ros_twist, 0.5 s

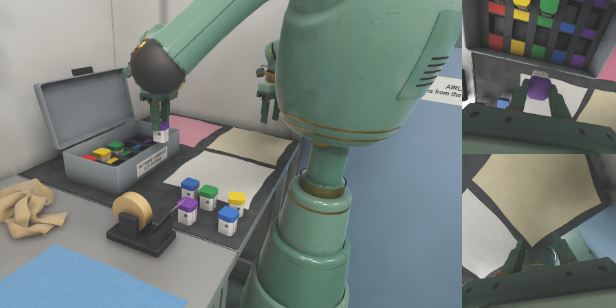R 263 -68 130, 0 0 -100, 0 -100 0, 49. L 357 292 147, -1 -1 -100, 41 -91 0, 35. Base. Camera -351 743 455, 63 -66 -42, -69 -72 9

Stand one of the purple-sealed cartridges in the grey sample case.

right_twist: {linear: {x: 0.000, y: 0.000, z: 0.000}, angular: {x: 0.00, y: 0.00, z: 0.00}}
right_gripper: {position: 0.049}
left_twist: {linear: {x: 0.178, y: -0.079, z: -0.007}, angular: {x: 0.00, y: 0.00, z: 0.00}}
left_gripper: {position: 0.030}
cmd_vel: {linear: {x: 0.000, y: 0.000}, angular: {z: 0.000}}
